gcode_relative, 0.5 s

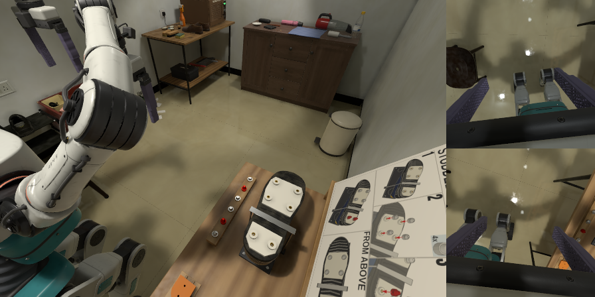R 364 -245 318, 0 0 -100, 0 -100 0, 128. L 431 81 388, 0 0 -100, 0 -100 0, 128. Base. Camera -8 -680 660, 66 27 -70, 37 -93 0

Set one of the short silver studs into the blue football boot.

T1 G91 G1 X-1.2 Y-1.5 Z-0.7
T2 G91 G1 X0.2 Y-1.4 Z-0.2
M100 (base) 60.2 -5.2 -10.4
